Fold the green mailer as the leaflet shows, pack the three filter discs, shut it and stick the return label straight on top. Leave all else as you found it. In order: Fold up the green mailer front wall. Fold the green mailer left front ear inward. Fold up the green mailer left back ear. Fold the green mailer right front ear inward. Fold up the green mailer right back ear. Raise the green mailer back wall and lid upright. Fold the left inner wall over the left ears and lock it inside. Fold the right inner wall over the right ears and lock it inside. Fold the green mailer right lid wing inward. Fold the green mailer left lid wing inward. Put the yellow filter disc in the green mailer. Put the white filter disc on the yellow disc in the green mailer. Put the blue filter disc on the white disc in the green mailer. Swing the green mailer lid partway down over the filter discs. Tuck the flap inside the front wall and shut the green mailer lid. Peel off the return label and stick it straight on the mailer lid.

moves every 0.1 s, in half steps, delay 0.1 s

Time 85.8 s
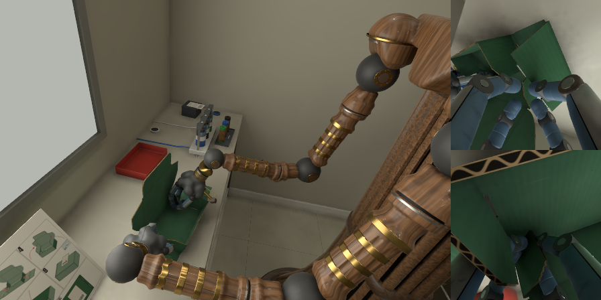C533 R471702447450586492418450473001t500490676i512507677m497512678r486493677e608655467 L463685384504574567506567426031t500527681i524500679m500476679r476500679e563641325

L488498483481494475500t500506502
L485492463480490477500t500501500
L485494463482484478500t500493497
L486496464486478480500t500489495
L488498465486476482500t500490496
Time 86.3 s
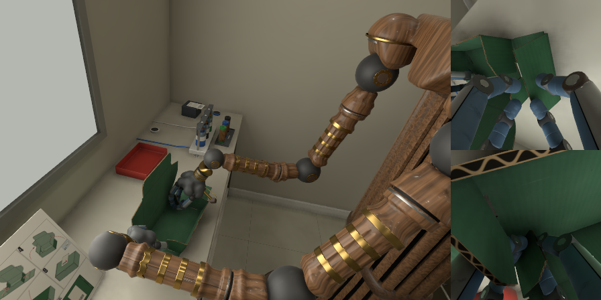C533 R471702446450586492418450473001t500490676i512507677m497511678r486493677e608655467 L460685378515582556529551419036t500532682i524500679m500476679r477500679e553634325

L489500459488474483500
L485498453490474484500
L486498442496482489500
L488500438501492494500
L494500459502498496500
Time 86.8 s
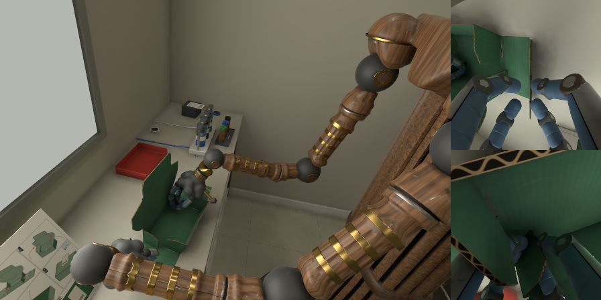C533 R471702446450586492418450473001t500490676i512507677m497512678r486493677e608655467 L456685363515583553551540424028t500524679i524500679m500476679r476500679e549630321

hold
hold
hold
hold
L505504513489500504500t500502500i503500500m500497500r497500500
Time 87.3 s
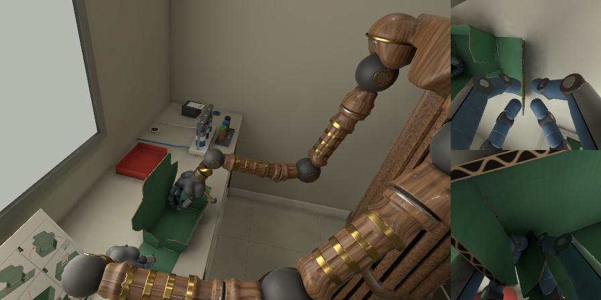C533 R471702446450586492418450473001t500490676i512507677m497512678r486493677e608655467 L456685361516583554552539424028t500524679i524500679m500476679r476500679e549629320

L509510527481500506500t500505500i505500500m500495500r495500500
L510522529485500504500t500504500
L507532526
L505536522
L505534521
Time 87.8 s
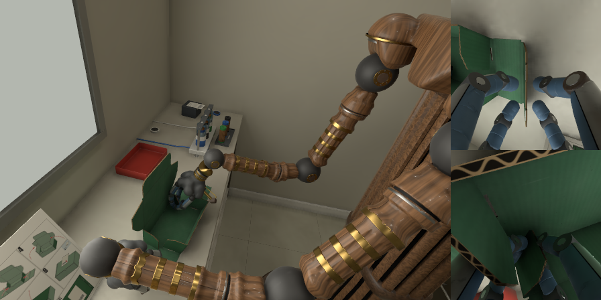C533 R471702446450586492418450473001t500490676i512507677m497512678r486493677e608655467 L458691367513588545551533421037t500528679i528500679m500471679r471500679e552632324

L505520513
L502506505
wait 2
Lt500494500i494500500m500505500r505500500
hold
Lt500494500i494500500m500505500r505500500
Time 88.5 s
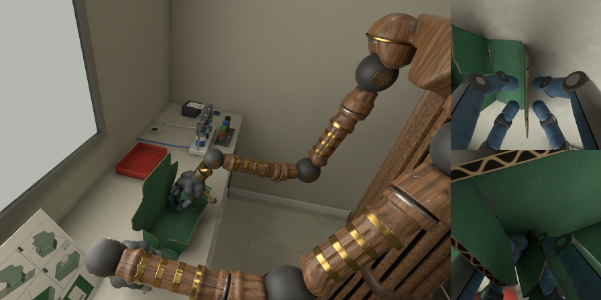C533 R471702446450586492418450473001t500490676i512507677m497512678r486493677e608655467 L458694369513588545551533421033t500525679i526500679m500473679r473500679e552633325

Lt500494500i494500500m500505500r505500500
Lt500494500i494500500m500505500r505500500
Lt500494500i494500500m500505500r505500500
Lt500494500i493500500m500506500r506500500
Lt500494500i493500500m500505500r506500500
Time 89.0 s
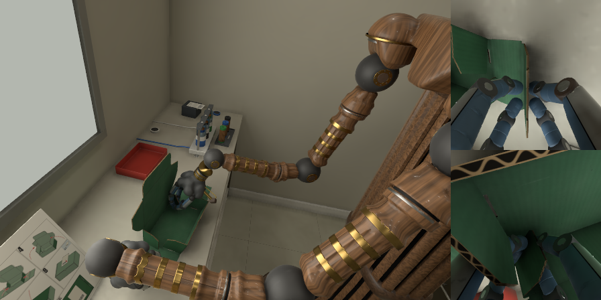C533 R471702446450586492418450473001t500490676i512507677m497512678r486493677e608655467 L458694369513588545551533421018t500517679i519500680m500480679r480500679e552633325

Lt500494499i493500499m500506499r506500499
Lt500499499i498500499m500506500r506500500
Lm500506500r506500500
Lt500495498i493500497m500504498r503500498
Lt500489495i485500492m500510493r510499493
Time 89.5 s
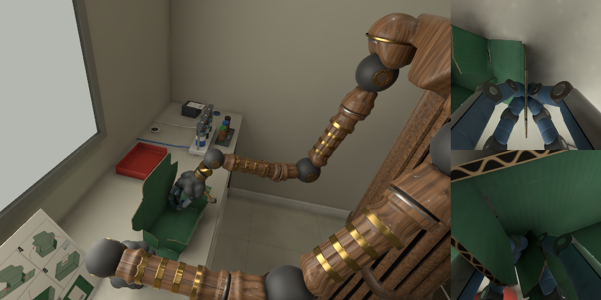C533 R471702446450586492418450473001t500490676i512507677m497512678r486493677e608655467 L458694369513588545551533421008t500514680i514500680m500486680r487501680e552633325

Lt500484492i478501488m499517488r517499488
Lt500484491i477501486m499520487r520500487
Lt500485491i478502486r519500488
hold
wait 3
L503490508492498503500i479503487r518500488e502500496
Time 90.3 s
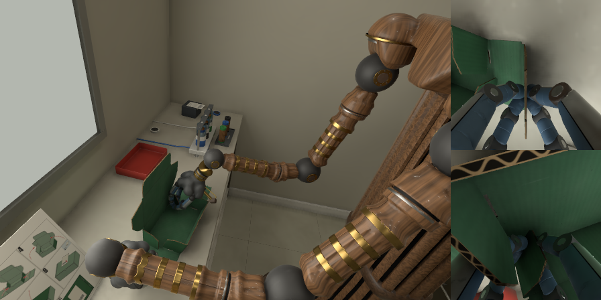C533 R471702446450586492418450473001t500490676i512507677m497512678r486493677e608655467 L458694369513588545551533420004t500511679i511498679m500487678r488500678e552633325

L505472521479498505500
L509460531473500509500
L511456537474500507500
L510456538479500505500
R502530492 L510460538485500504500
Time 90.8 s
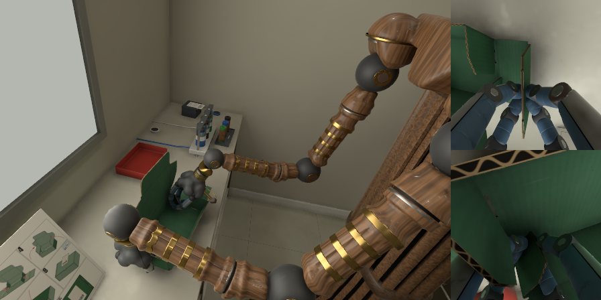C533 R471701446450586492418450473001t500491675i511508677m497512678r486493677e608654467 L460685375507596526550519415004t500511679i512498679m501487679r489500678e553634327

L511464541487500503500i478504487m498520487
L511468546487500503500
L512474548485500504500
L514478554482502505500i478505486r518498489
L514484554482502505500
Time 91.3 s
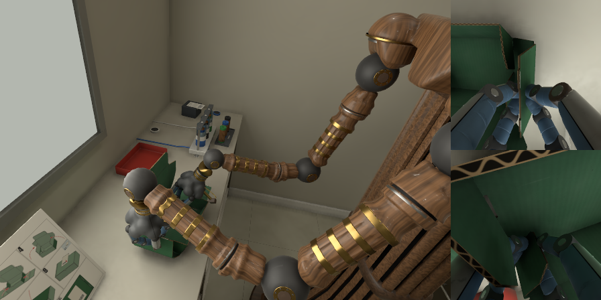C533 R471702446450586492418450473001t500491675i512508677m497512679r486494676e608654467 L463677385503599513549510414004t500511679i512498680m501487679r488501678e551634331

L515490556479500505500
L516498557475500505500
L516504559471502506500t501486492i477506485m496521486r517497489
L513508546478502505500
L505508525490500502500
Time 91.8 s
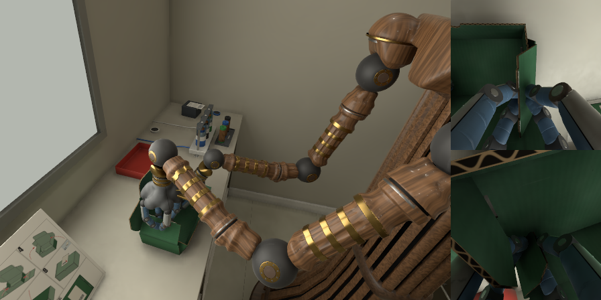C533 R471702446450586492418450473001t500491675i512508677m497512679r486494676e608654467 L467674398497599489549492413004t500510679i512498680m501486679r488501677e546630340

hold
Lt501487492i477507485r517496490
Lt501487492m495521486r518499489
L500510500t500493496i488504493m498511493r509499494
Lt500499500i500499500m500500501r500499500
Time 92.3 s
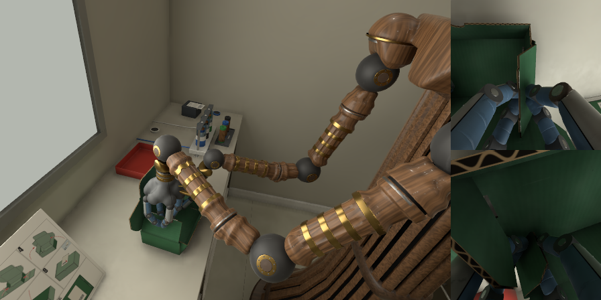C533 R471702446450586492418450473001t500492675i512508677m498512679r486494676e608654467 L467674399496599486549489414005t500511679i513498680m501486679r488502677e545630343

Lt500501500i501500500m500499500r499500500
Lt500502500i501501499m499499499r498500500
Lt500502500i500501499m499499499r498500500
Lt500503500i501501499m499498499r497500500
Lt500510499i508502498m498492499r491499500
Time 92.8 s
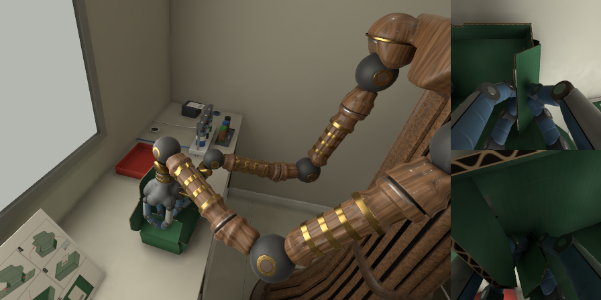C533 R471702446450586492418450473001t500492675i512508677m498512679r486494676e608654467 L467675400496599486549490413011t500514679i516497681m503483679r485501678e545630342

Lt500518500i515503498m497485499r486499501
Lt500520499i517503498m498484499r482499501
Lt500510500i510501500m499491500r484499501
Lt500502501m500498501r488498501
Lt500497501i500500501r492498500
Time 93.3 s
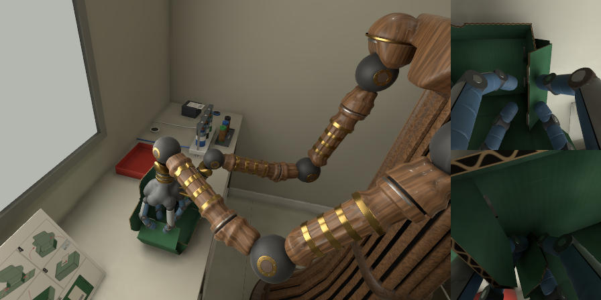C533 R471702446450586492418450473001t500492675i512508677m498512679r486494676e608654467 L467675400496599487549490413045t500533679i532500678m500468678r464501679e545630342

Lt500500501m500500501r498499500
Lt500501500i499500500m500501500r504500500
L496498489505500498500r504501500
L491496469517500497500r505501500
L487494454525500495500t500498499i498500499m500502499
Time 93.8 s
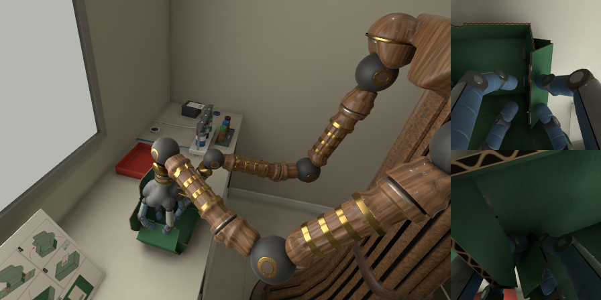C533 R471702446450586492418450473001t500492675i512508677m498512679r486494676e608654467 L466675397498600492549494413044t500533679i531500679m500469679r465500679e547631340

L487494449526500493500t500487494i483500492m500517492r516500493
L487496449526500493500t500478489i471500484m500529484r528500485e510504462
L486498451528500494500i475500486
L486500451528500494500t500510505i514500507m500486507r490500506
L486500451527500491500
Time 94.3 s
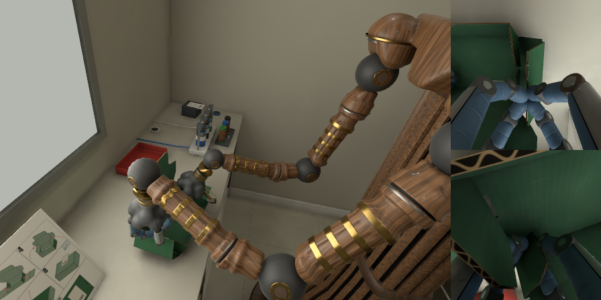C533 R471702446450586492418450473001t500492675i512508677m498512679r486494676e608655467 L463674384504598518549513414008t500517672i512501669m499488670r486501670e550633330

L487496454524500492500
L490488462521500495500r491499504
L492482467518500495500r497500501
L491478469518500495500
L494484477513500495500
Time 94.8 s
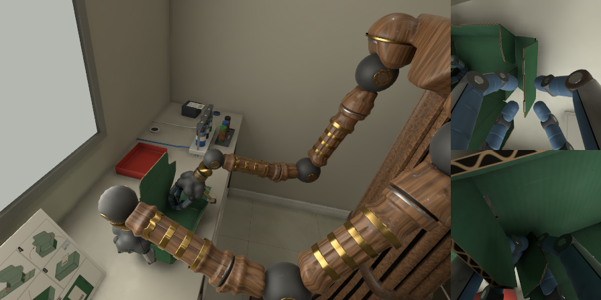C533 R471702446450586492418450473001t500492675i512508677m498512679r486494676e608655467 L460670374510592537550527418041t500531679i530500679m500470679r469500679e550632325

L496494489
hold
hold
L502500501
hold
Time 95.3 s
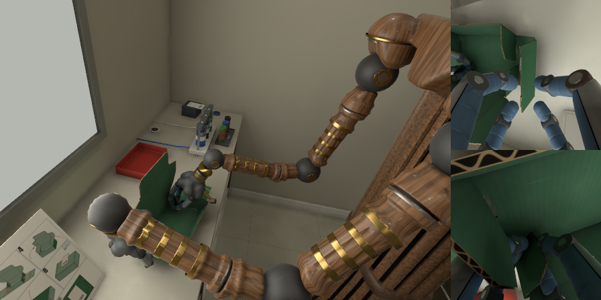C533 R471702446450586492418450473001t500492675i512508677m498512679r486494676e608655467 L459669373511591539550529418041t500531679i530500679m500470679r469500679e550631324

hold
hold
L500502500
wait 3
L500514487513500497500
L500528473525500495500
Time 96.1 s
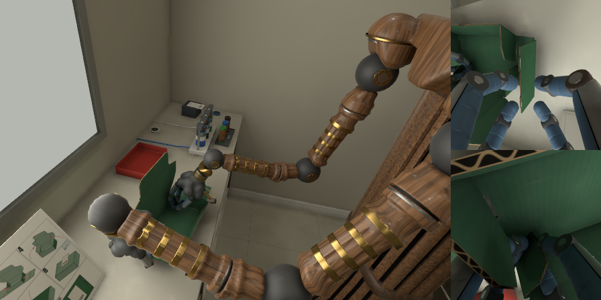C533 R471702446450586492418450473001t500492675i512508677m498512679r486494676e608655467 L459670373511591540550529419041t500531679i530500679m500470679r469500679e550631323

L499534466530500493500
L497536470530500493500
L499540479529500492500
L503544490529500492500
L505552507529500492500
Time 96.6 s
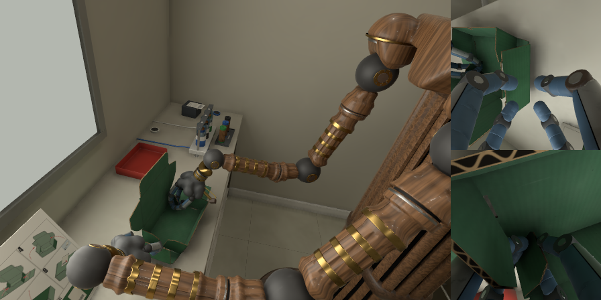C533 R471702446450586492418450473001t500492675i512508677m498512679r486494676e608655467 L459679366518575563553547429041t500531679i530500679m500470679r469500679e550630321

L509556522523498494500
L512534535513498495500
L511506541
L512492544499500502500
L514492545
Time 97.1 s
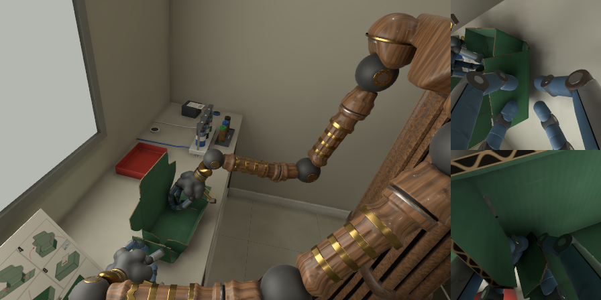C533 R471702446450586492418450473001t500492675i512508677m498512679r486494676e608655467 L462687374521564574556554437041t500531679i530500679m500470679r469500679e551632325

L512490544m500499500
L512490544498500499500
L512490544497500501500
L512490544497500501500
L512492544492500503500e509508509
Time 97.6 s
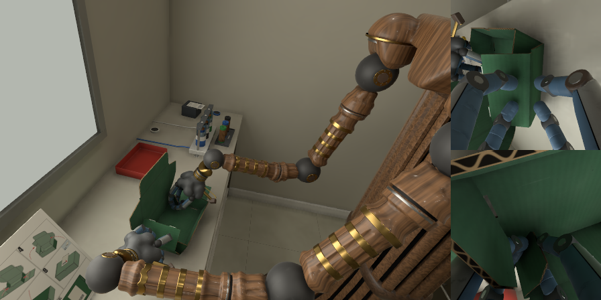C533 R471702446450586492418450473001t500492675i512508677m498512679r486494676e608655467 L465685386520566572555553436042t500531679i530500679m500469679r469500679e555636329

L511494541485500504500
L510498534477500506500
L509504527470500507500
L506506519467500508500i501500500
L503510513469500509500
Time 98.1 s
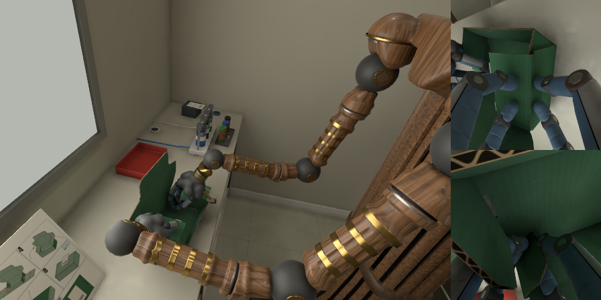C533 R471702446450586492418450473001t500492675i512508677m498512679r486494676e608654467 L467684394517578560553544428043t500531679i531499679m500468679r469501679e557638331

L503512508481500506500m499502500
Lm498502500
hold
L501516503496502498500i499502501m498502500
hold
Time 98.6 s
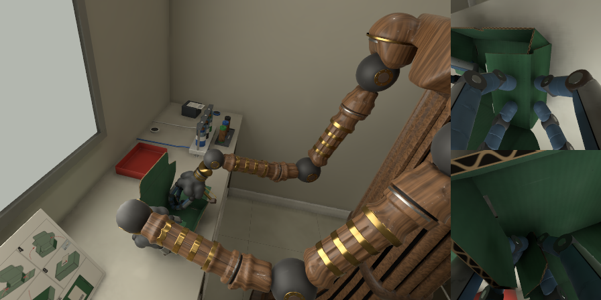C533 R471702446450586492418450473001t500492675i512508677m498512679r486494676e608654467 L467683395513586549551537422043t500531679i532499678m501468679r469501679e557638332

Li498502501m497502500
Rt500503499i491496495m502488494r510504496
R503524495t500501500i497498499m501496498r504502499 L503514504m497502501
R503520495t500499500i501500500m500501500r499500500 L503512504i498502501
R501516494t500498500i501499500 L503510504i498502501m497502500
R503504495t500497500i502499499m500501499r498499500 L504508502m496502500
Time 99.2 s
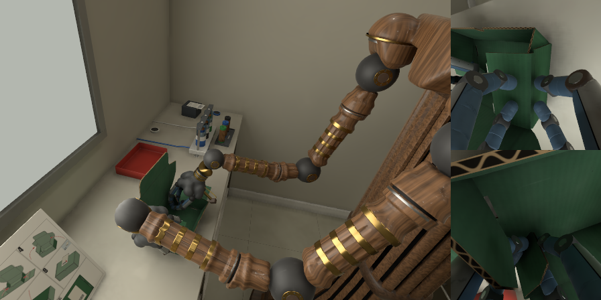C533 R471702446450586492418450473003t500492675i513509678m497514680r485495676e608654467 L467683395514586549551536422042t500531679i531500679m501469679r469501679e556637333

R514466498t500496500i502498499m500502499r498499501
R528422507t500493501i506497500m501507499r494501501 Li498502500
R534398517495496502500t500485502i512495501m502514499r488504501
R535402524488494501500t500478503i517494502m502520499r483505502
R526424524480488499500i515495502m502516501r485504502 Li497502499m497501500
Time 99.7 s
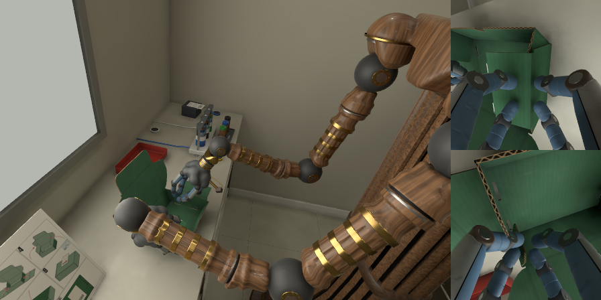C533 R476686448450586488419449472025t500479677i522505677m498524678r476496677e611655467 L467683395514586549551536422041t500531679i531500680m500470679r469501679e557638332

R513448520471484499500t500490501i510497501m501508501r492503501 Lm497500500
R504464515466482501500t500498501 Lm498500500
R501472512464480500500i502499500
R501478512466480501500
R505484513466480501500
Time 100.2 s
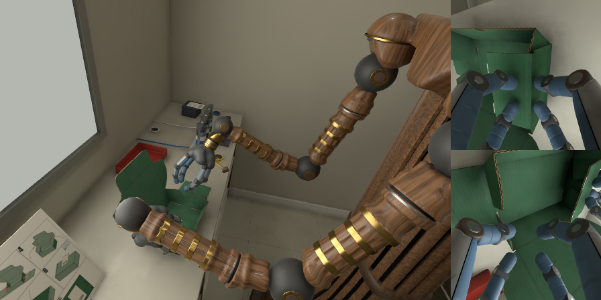C533 R479673451455576454424440476050t500465679i534500679m500535679r465500678e609654472 L467683395514586548551536422041t500531679i531500679m499470679r469501679e557638333

R508490515465480503500
R512496517465482503500 Lm499499500
R514502518466482501500
R515506519466480501500 Li498502499
R520510519466480501500
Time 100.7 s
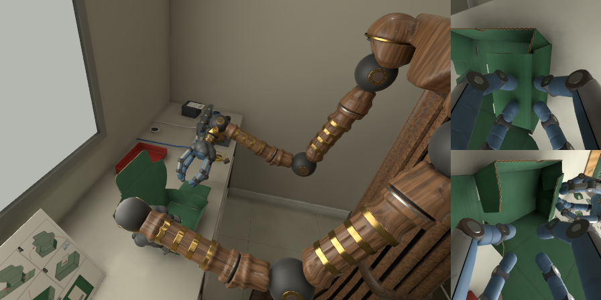C533 R482671454464556425429432483050t500466679i534500679m500535679r465500678e605653476 L467683395514586548551536422042t500531679i531500679m499470678r469501679e557638333

R520512519469482500500
R513506511480490499500
Lm500499501
R503500499
R503500499500500500500 Li497502499
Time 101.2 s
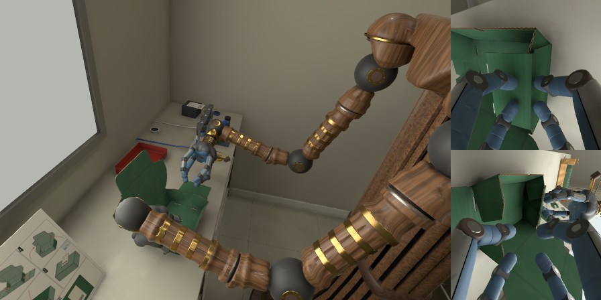C533 R485672456470544415430429488050t500466679i534500679m500535679r465500678e603652479 L467683395514586548551536422041t500531679i531500679m499470678r469501679e557638333

hold
Rt500499500i501500500r499500500
R500500500t500484504i516500504m500515504r484500504
Rt500451505i550500505m500550505r450500505 Lm500498502
Rt500422492i581500493m500577495r422500495
Rt500425481i582500482m500578484r422500485
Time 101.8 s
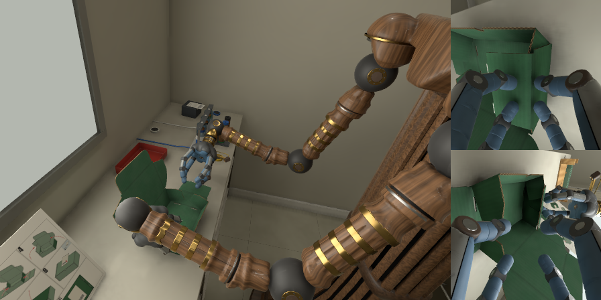C533 R485672456470543415430429488112t500433685i564500685m500564685r436500685e603652479 L467683395514586548551536422041t500531679i531500679m500470679r469501679e557638333

Rt500447476i559500477m500560477r440500477 Li497502500
Rt500473484
Li498501500
hold
Rt500495495
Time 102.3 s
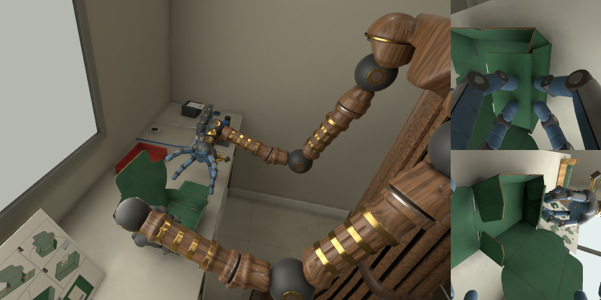C533 R485672456470543415430429488195t500367664i637500662m500638662r362500662e603652479 L467683395514586548551536422042t500531679i530500679m500470679r469501679e557638333

Rt500498497
Li499501500
R498508490499500497500
R491522478496498496500 Lm499498501
R486528469495498493500
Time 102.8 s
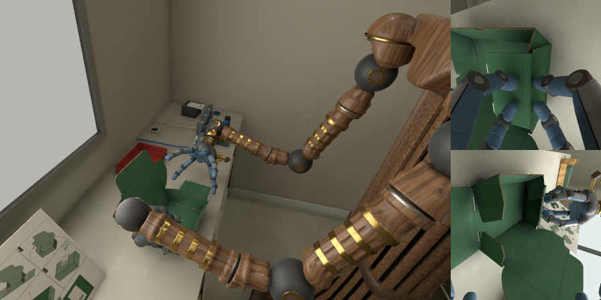C533 R485673456471543415430430488195t500363659i637500662m500638662r362500662e603652479 L467683395514586548551536422042t500531679i530500679m500470679r469501679e557638333

R484528465496500494500 Li500501500
R485524463496500494500
R487520462496500496500 L504508502m499497501
R488512461
R490506457
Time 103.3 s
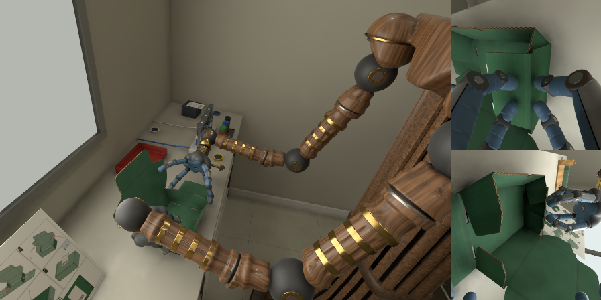C533 R480680446475541412426434491195t500363659i637500662m500638662r362500662e599651478 L467683395514586548551536422042t500531679i530500679m500469679r469501679e557638333

R488502456501500498500
R489500454
R493498470 Li501501501
R499498488
hold
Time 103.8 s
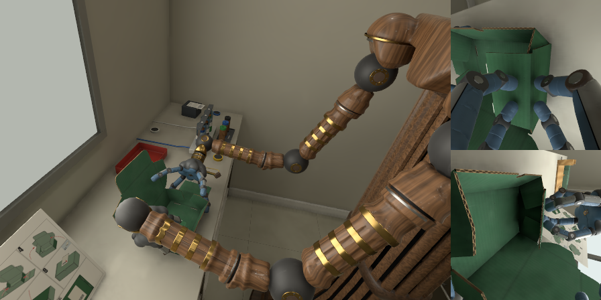C533 R477682435475541412425434490195t500363659i637500662m500638662r361500661e597651476 L467683395514586548551536422042t500531679i530500678m500469679r469501679e557638333

Rr501501501
Rt500502502i499500501m500499501
R504500502499500502500t500507507i492500504m500492504 L504504502
R504500504t500512511i487500508m500486508r502500501 L504500502i501501501
R504500506t500499499i488500507m500488506
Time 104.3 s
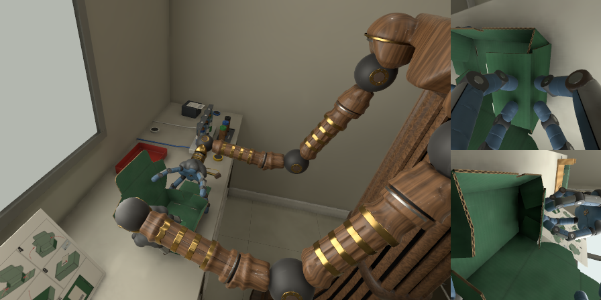C533 R477682435475541412425434491195t500366662i633500664m500634664r360500661e598651476 L467683395514587548551535422042t500531679i530500679m500469679r469501679e557638333

R504498506i490500507m500490506 Li502501501
R504498506499500502500i489500507m500490506 Lm500498501
R505500507i487500508m500488508 Li502500501m500499501
R505500507501500503500i487500507m500489507
R505500507i495500503m500489505
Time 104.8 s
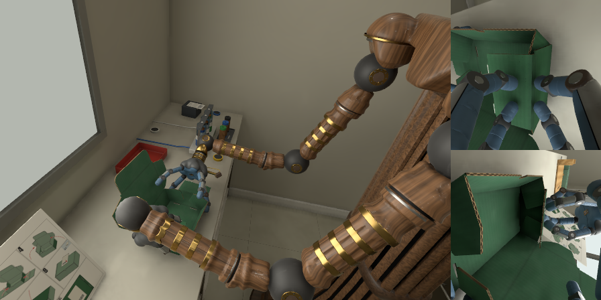C533 R478682437475541412426433491195t500364660i615500676m500617675r362500662e598651476 L467683395514587548551535422043t500531679i530500679m499468679r469501679e557638333

R504500506i496500502m500495503 Li502500501
Ri497500501m500496502 L502502501500500500500
Rt500505503m500494502r503500502 Li503500500m501500500
Rt500516509i476500506m500473506r520500511
Rt500505505i499500500m500499500r504500502
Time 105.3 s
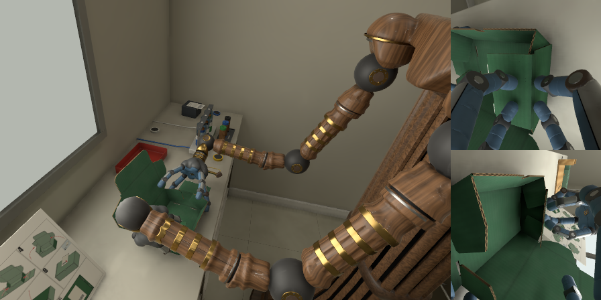C533 R478682438474541412427433490195t500370664i604500680m500601681r367500665e599651476 L467683395514587548551536422042t500531679i532500679m500469679r469501679e557638333

Rt500506506m500506498r498500498 Li499500500
Rt500507504i491500502m500493501r511499506 Li499500500
Rt500520508i464500504m500465503r531500513
Rt500530510i445500502m500446501r547500516 Li499500500
Ri457500499m500458499r544497515
